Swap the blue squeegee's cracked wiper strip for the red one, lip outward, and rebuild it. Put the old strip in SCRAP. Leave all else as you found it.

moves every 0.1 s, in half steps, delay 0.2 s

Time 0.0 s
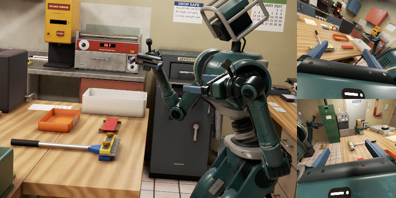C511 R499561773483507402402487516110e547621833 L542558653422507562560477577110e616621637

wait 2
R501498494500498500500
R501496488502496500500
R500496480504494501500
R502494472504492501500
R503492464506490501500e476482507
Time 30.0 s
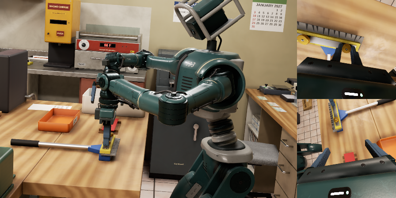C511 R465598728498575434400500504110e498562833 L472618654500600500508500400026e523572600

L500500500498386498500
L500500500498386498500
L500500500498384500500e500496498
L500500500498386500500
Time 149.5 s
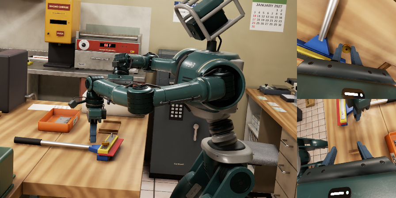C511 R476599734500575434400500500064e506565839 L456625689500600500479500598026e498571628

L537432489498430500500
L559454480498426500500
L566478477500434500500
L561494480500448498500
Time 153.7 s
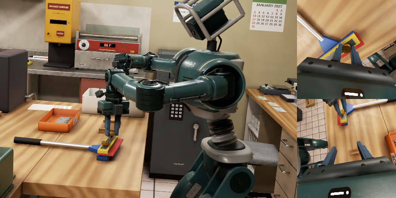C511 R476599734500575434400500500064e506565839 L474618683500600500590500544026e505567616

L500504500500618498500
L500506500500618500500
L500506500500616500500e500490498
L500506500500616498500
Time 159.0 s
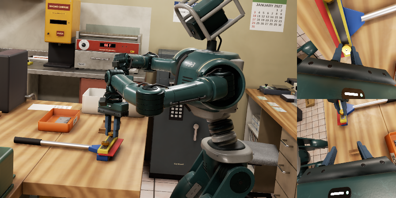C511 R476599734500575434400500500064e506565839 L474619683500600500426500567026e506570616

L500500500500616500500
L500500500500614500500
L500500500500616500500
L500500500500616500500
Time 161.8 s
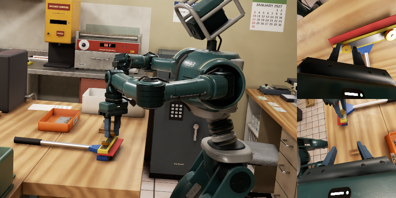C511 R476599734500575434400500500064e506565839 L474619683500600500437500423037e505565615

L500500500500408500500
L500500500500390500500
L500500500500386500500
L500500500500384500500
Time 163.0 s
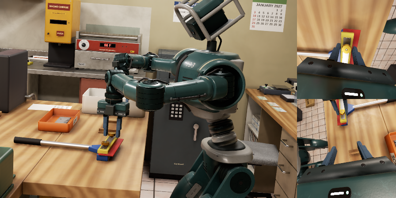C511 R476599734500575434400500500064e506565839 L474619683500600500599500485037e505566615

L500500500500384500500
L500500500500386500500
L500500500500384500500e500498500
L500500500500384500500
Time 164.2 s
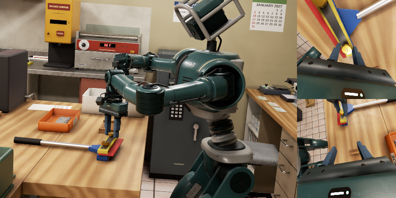C511 R476599734500575434400500500064e506565839 L474619683500600500422500563037e506570616

hold
hold
L500500500500508500500
L500500500500548500500e500492498
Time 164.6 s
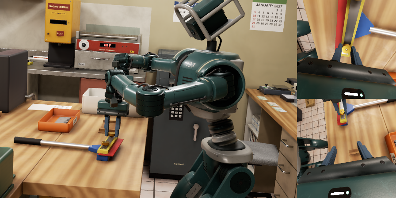C511 R476599734500575434400500500064e506565839 L474619683500600500401500516027e506571616

L500500500500592500490
L500500500500612500500
L500500500500616500500
L500500500500614500500
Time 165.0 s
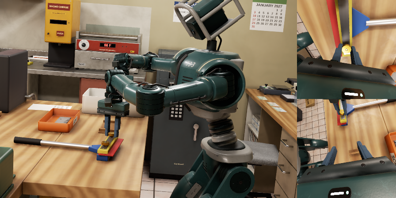C511 R476599734500575434400500500064e506565839 L474619683500600500413500549026e506570616

L500500500500616500500
L500500500500614500500
L500500500500614500500
L500500500500614500500
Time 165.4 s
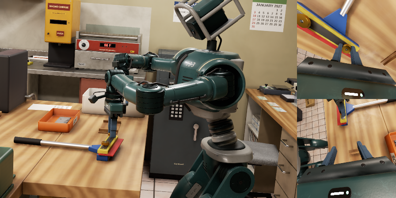C511 R476599734500575434400500500064e506565839 L474619683500600500483500598026e506569616

L500500500500616500500
L500500500500614500500e501488496
L500500500500616500500
L500500500500616500500
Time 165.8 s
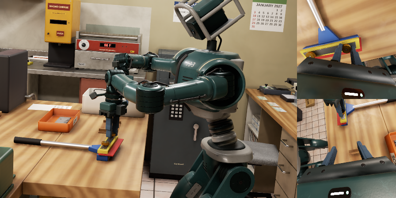C511 R476599734500575434400500500064e506565839 L474619683500600500563500577026e506568616

L500500500500614500500
L500500500500616498500
L500500500500616498500
L500500500500616500500
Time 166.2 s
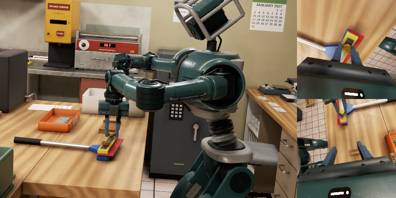C511 R476599734500575434400500500064e506565839 L474619683500600500600500501026e505566615

L500500500500616500500
L500500500500616500500
L500500500500614500500
L500500500500616500500
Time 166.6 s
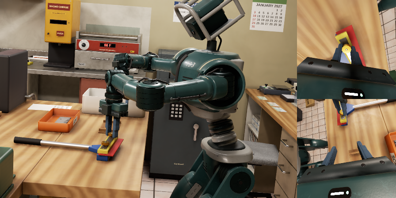C511 R476599734500575434400500500064e506565839 L474619683500600500565500424026e506566615

L500500500500616500500
L500500500500614500500e500490498
L500500500500608500500
L500500500500568500500
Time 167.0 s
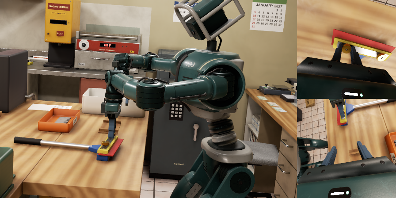C511 R476599734500575434400500500064e506565839 L474619683500600500483500401026e506566615

L500500500500524500500
hold
hold
L500500500500500500511
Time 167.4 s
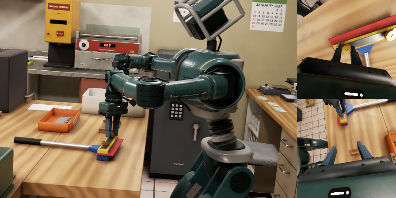C511 R476599734500575434400500500064e506565839 L474619683500600500437500423026e505564615

hold
hold
hold
L500500500500492500500
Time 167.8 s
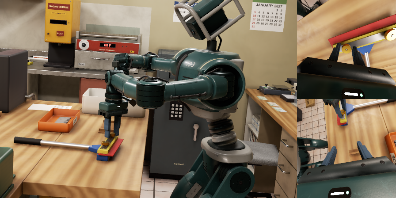C511 R476599734500575434400500500064e506565839 L474619683500600500437500423037e505564615

L500500500500452500500
L500500500500408500500
L500500500500388500500
L500500500500386500500
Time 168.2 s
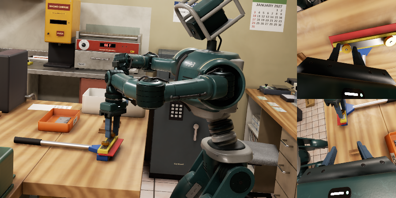C511 R476599734500575434400500500064e506565839 L474619683500600500458500409037e505565615

L500500500500384500500
L500500500500384500500
L500500500500386500500e500494498
L500500500500386500500
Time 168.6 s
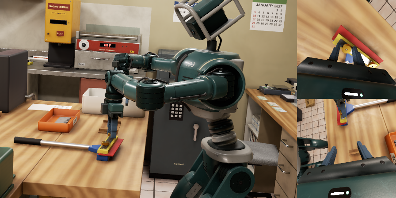C511 R476599734500575434400500500064e506565839 L474619683500600500542500409037e505566615

L500498500500384500500
L500498500500384500500
L500500500500384500500
L500500500500386500500
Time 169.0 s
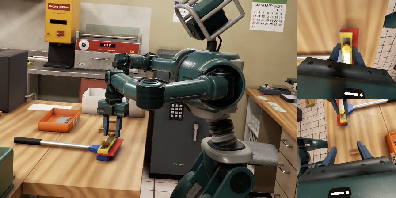C511 R476599734500575434400500500064e506565839 L474619683500600500596500474037e505566615

L500500500500384500500
L500500500500384500500
L500500500500386500500
L500500500500384500500
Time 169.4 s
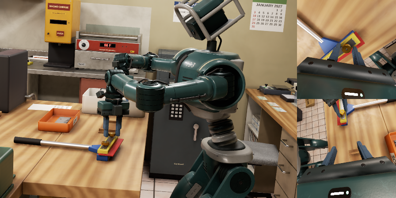C511 R476599734500575434400500500064e506565839 L474619683500600500582500557037e505567615

L500500500500384500500
L500500500500386500500
L500500500498386500500e500498498
L500500500498384500500
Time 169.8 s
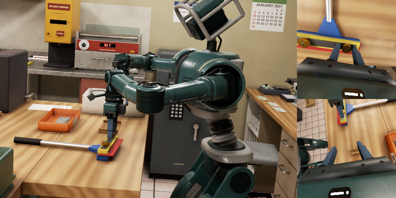C511 R476599734500575434400500500064e506565839 L474619683500600500509500600037e506568615

L500500500500386500500
L500500500500386500500
L500500500500384500500
L500500500500392500482
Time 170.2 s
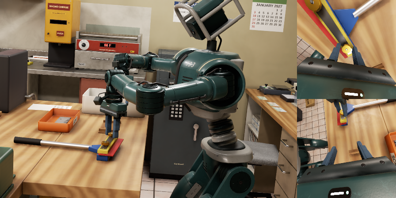C511 R476599734500575434400500500064e506565839 L474619683500600500430500571037e506569616

L500500500500434500500
L500500500500476500500
hold
L500500500500508500500
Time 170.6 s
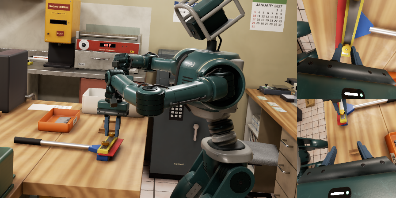C511 R476599734500575434400500500064e506565839 L474619683500600500401500516027e506570616

L500500500500550500500
L500500500500594500490
L500500500500610500500
L500500500500614500500e498488502
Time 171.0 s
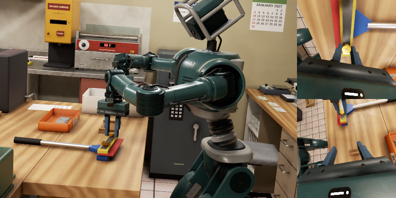C511 R476599734500575434400500500064e506565839 L474619683500600500408500540027e506570616

L500500500500616500500
L500500500500616500500
L500500500500614500500
L500500500500614500500
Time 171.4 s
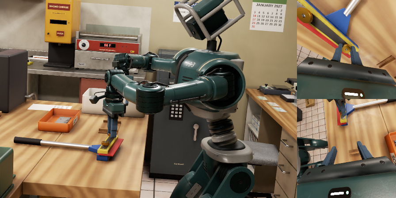C511 R476599734500575434400500500064e506565839 L474619683500600500472500596026e506568616

L500500500500614500500
L500500500500614500500
L500500500500616500500
L500500500500614500500
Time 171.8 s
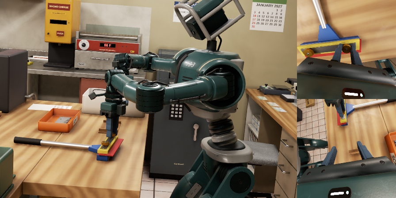C511 R476599734500575434400500500064e506565839 L474619683500600500555500583026e505568616

L500500498500614500500
L500500498500616500500
L500500500500614498500e500492498
L500500500500616498500
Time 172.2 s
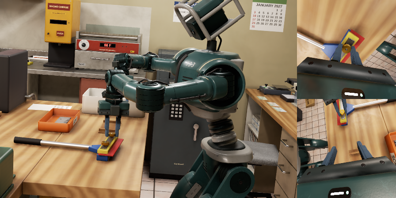C511 R476599734500575434400500500064e506565839 L474619683500600500599500512026e505567615

L500500500500614500500
L500500500500614500500
L500500500500614500500
L500500500500616500500
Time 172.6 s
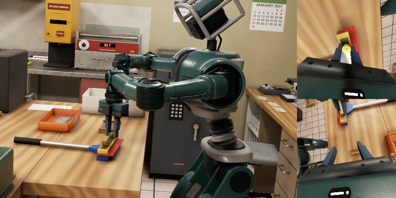C511 R476599734500575434400500500064e506564839 L474619683500600500573500432026e506566615

L500500500500616500500
L500500500500616500500
L500500500500618500500
L500500500500608500500
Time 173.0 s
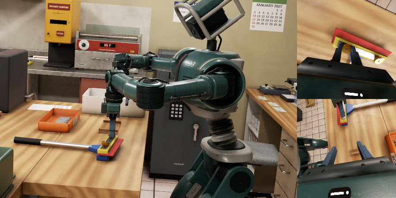C511 R476599734500575434400500500064e506564839 L474619683500600500495500400026e506565615

L500500500500566500500
L500500500500524500500
hold
hold
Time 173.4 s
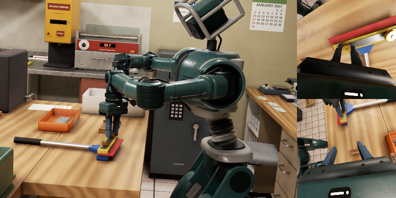C511 R476599734500575434400500500064e506564839 L474619683500600500437500422026e506565615

L500500500500500500511
hold
hold
hold
L500500500500474500500
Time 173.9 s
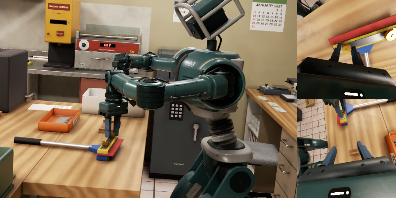C511 R476599734500575434400500500064e506564839 L474619683500600500437500423037e506565615

L500500500500428500500e497492504
L500500500500398500500
L500500502500388500500
L500500500500386500500
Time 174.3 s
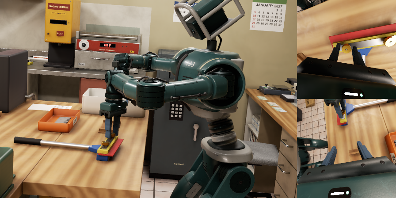C511 R476599734500575434400500500064e506565839 L474619683500600500458500409037e506565615

L500500500500388500500
L500500500500388500500
L500500500500386500500
L500500500500386500500
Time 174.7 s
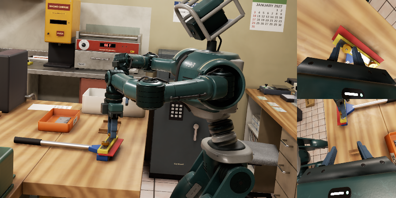C511 R476599734500575434400500500064e506565839 L474619683500600500540500408037e505565615

L500500500500388500500
L500500500500386500500
L500500500500386500500
L500500500500386500500e500498500
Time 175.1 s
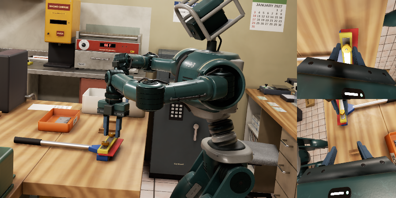C511 R476599734500575434400500500064e506565839 L474619683500600500595500470037e505566615

L500500500500388500500
L500500500500386500500
L500502500500388500500
L500500500500386500500
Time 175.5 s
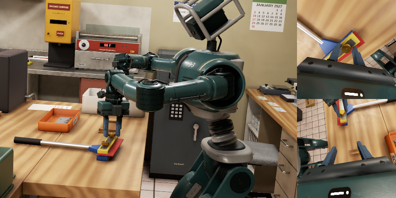C511 R476599734500575434400500500064e506565839 L474619683500600500585500553037e505567615

L500500500500388500500
L500500500498386500500
L500500500498386500500
L500500500500386500500
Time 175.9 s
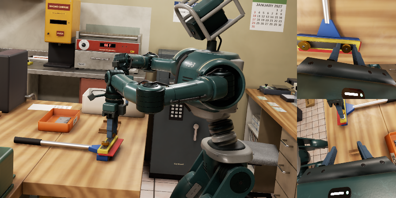C511 R476599734500575434400500500064e506565839 L474619683500600501516499599037e506568615

L500500500500388500500e500498500
L500500500500414500482
L500500500500460500500
L500500500500490500500
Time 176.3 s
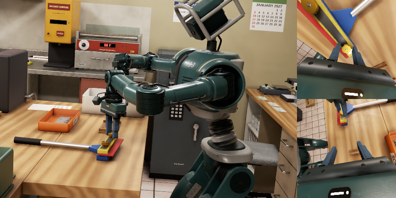C511 R476599734500575434400500500064e506565839 L474619683500600500435500576037e506569616

hold
L500500500500524500500
L500500500500566500500
L500500500500596500490
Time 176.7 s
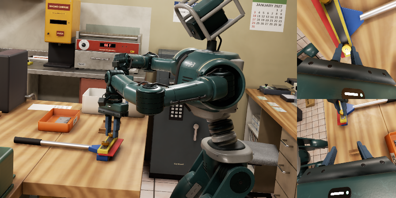C511 R476599734500575434400500500064e506565839 L474619683500600500423500563027e506569616

L500500500500604500500
L500500500500606500500
L500500500500606500500
L500500500500606500500
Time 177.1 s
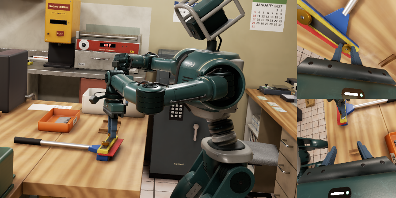C511 R476599734500575434400500500064e506565839 L474619683500600500475500597026e506569616

L500500500500606500500
L500500500500606500500
L500500500500606500500
L500500500500606500500
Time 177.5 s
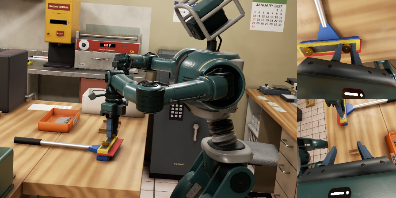C511 R476599734500575434400500500064e506565839 L474619683500600500551500586026e506568616

L500500500500606500500
L500500500500608500500e500492498
L500500502500606498500
L500500502500606498500
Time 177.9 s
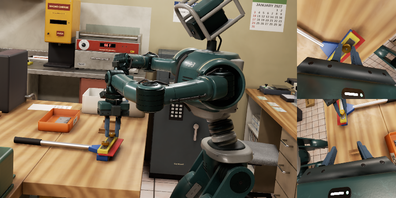C511 R476599734500575434400500500064e506565839 L474619683500600500597500523026e506567615

L500500500500606500500
L500500500500604500500
L500500500500604500500
L500500500500606500500
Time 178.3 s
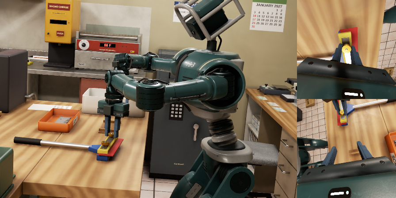C511 R476599734500575434400500500064e506565839 L474619683500600500584500445026e505566615

L500500500500608500500
L500500500500608500500
L500500500500604500500e500490498
L500500500500592500500
